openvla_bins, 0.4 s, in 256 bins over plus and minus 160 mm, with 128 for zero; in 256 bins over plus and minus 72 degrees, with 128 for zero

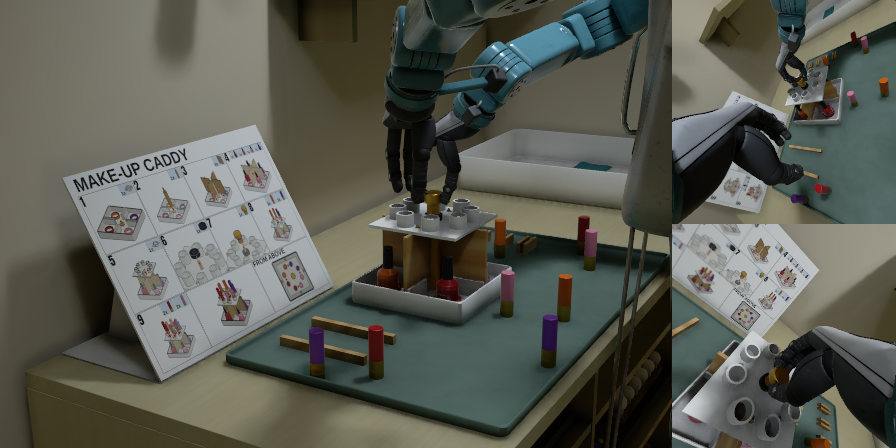R 151 -46 1503, 2 96 28, -79 -16 59, 22, tips 13 27 124, 24 64 125, 6 64 125. L 94 -48 1218, 2 96 29, 21 27 -94, 42, tips 15 -18 124, 23 -75 126, 6 -75 125. Base. Camera 562, -2 -96 -28

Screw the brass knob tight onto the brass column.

128 128 128 130 207 152 19 129 128 129 128 128 128 128 128 128 128 128 128 128 128 128 111 128 128 128 128 128 128 128 128 128 128 128 128
